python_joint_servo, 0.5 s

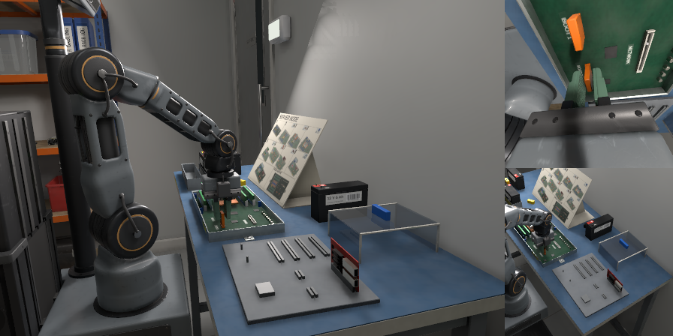R joints -28 -12 137 0 55 117, 292 127 46, -1 0 -100, 100 2 -1, 17. Torso joints 402. Base. Camera 152 -783 362, 24 95 -21, 97 -25 -3
arm.servo_j([-0.497, -0.208, 2.398, 0.008, 0.958, 2.045])
arm.gripper.move(0.017)
torso.move(0.402)
base.move(0.000, 0.000, 0.000)

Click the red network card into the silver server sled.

arm.servo_j([-0.453, -0.248, 2.356, 0.008, 1.041, 2.002])
